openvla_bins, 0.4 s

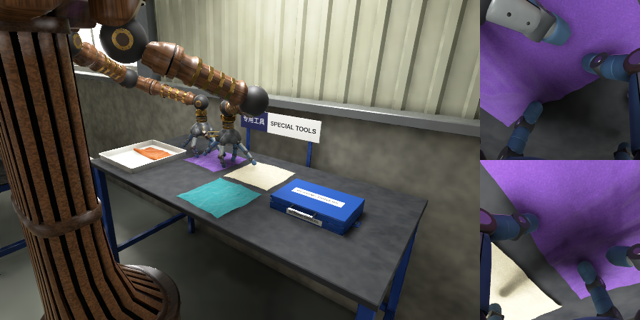R -60 7 1542, -1 93 36, 44 -32 84, 78, tips 0 -49 179, 146 0 157, 0 49 178, -145 0 158. L -209 -42 1670, -1 93 36, -54 30 -79, 78, tips 0 49 179, 146 0 157, 0 -49 179, -145 0 159. Base. Camera 579, 1 -93 -36

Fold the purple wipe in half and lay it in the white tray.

128 131 129 128 128 128 102 128 128 128 128 128 128 128 128 128 128 128 128 128 131 129 128 128 128 102 128 128 128 128 128 128 128 128 128 128 128 128 128 128 128
